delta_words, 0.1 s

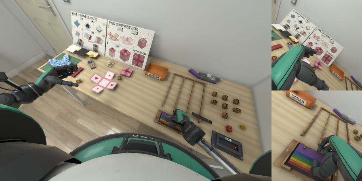R 223 597 184, -18 98 10, 44 -1 90, 14, tips 18 27 106, 17 67 108, 6 45 62, -10 42 56, -22 41 51. L -279 333 303, 88 34 33, 33 4 -94, 96, tips 15 12 123, 21 -106 124, 4 -106 125, -13 -107 122, -28 -104 102. Base. Camera 618, 0 84 55, 100 0 0

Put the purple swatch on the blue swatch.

R right 0 tipaway 0 open 3t499497501i500502500m500499501r500500500l500500500 L right 0
